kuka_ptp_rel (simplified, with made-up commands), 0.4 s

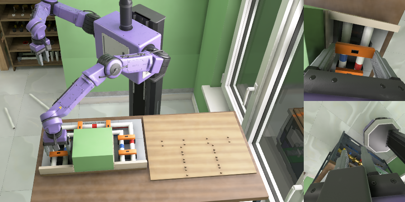R joints 116 78 81 127 61 124 -89, 385 -289 203, 0 -1 -100, -99 -11 1, 31. L joints 115 -12 -9 50 36 -78 -108, 656 176 87, 0 0 -100, 75 -66 0, 81. Torso joints 700. Base. Camera 1131 1102 1349, -56 -46 -69, -67 74 4

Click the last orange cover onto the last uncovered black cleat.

L: PTP_REL {A1 -1.36, A2 0.16, A3 0.06, A4 0.06, A5 -0.40, A6 2.00, A7 -1.00}
L: GRIP(70.7)
